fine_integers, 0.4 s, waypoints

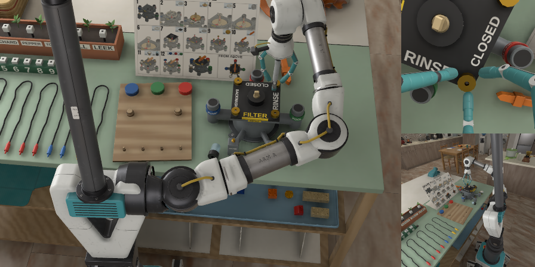R 554 -470 137, 1 0 -100, 98 -17 1, 34, tips 0 -23 199, 20 12 199, -20 12 199. Base. Camera -538 -305 1411, 57 4 -82, 4 -100 -2
55405,-47021,13730,24013,20157,111,3366,0,-2298,19910,2044,1173,19938,-1999,1166,19947,0,0,0

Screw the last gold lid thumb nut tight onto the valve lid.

55245,-47295,13771,26697,16450,84,2247,0,-1692,19908,1459,874,19937,-1422,839,19948,-2,16,-1
